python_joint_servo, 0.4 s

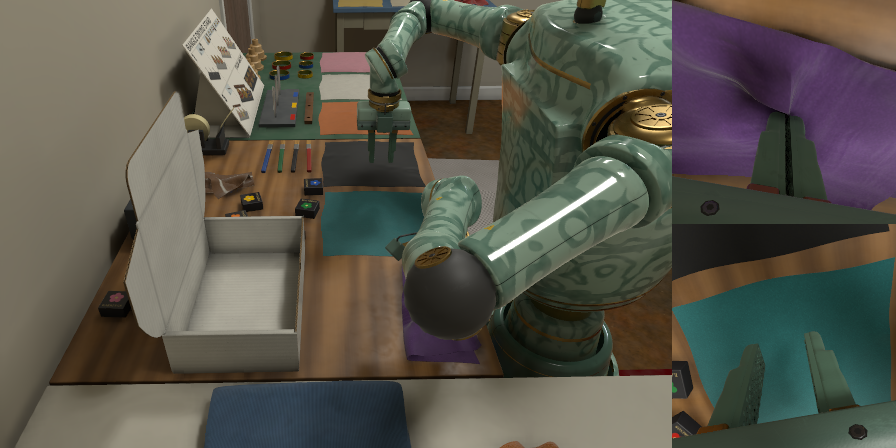R joints 101 65 -100 137 113 -100 14, 359 -252 113, 0 -1 -100, -100 1 0, 31. L joints 87 34 -111 137 90 -96 135, 286 118 14, 0 0 -100, -4 -100 0, 2. Torso joints 266. Base. Camera 470 786 648, -1 -82 -57, -100 1 0
right.servo_j([1.760, 1.141, -1.749, 2.390, 1.980, -1.754, 0.242])
right.gripper.move(0.031)
left.servo_j([1.514, 0.585, -1.940, 2.390, 1.567, -1.673, 2.353])
left.gripper.move(0.002)
torso.move(0.266)
base.move(0.000, 0.000, 0.000)

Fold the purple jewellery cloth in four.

right.servo_j([1.761, 1.141, -1.749, 2.390, 1.980, -1.754, 0.242])
left.servo_j([1.506, 0.584, -1.943, 2.386, 1.557, -1.671, 2.350])
left.gripper.move(0.014)
